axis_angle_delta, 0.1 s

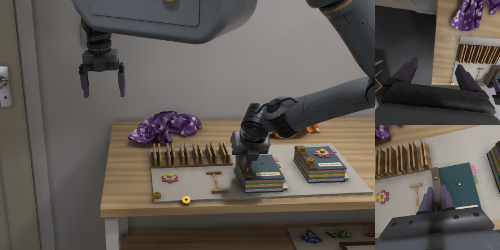R 398 -14 75, 51 34 -79, 56 -83 0, 19. L 318 396 227, 7 -2 -100, 46 -89 5, 94. Base. Camera -886 -515 731, 82 43 -38, 47 -88 1

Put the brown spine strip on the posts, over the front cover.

right position: 0.2 -0.1 -0.2; rotation: -0.87 0.46 -0.14 0.2; gripper: 0.0
left position: 0.0 0.0 0.0
base: 0.0 0.0 0.0
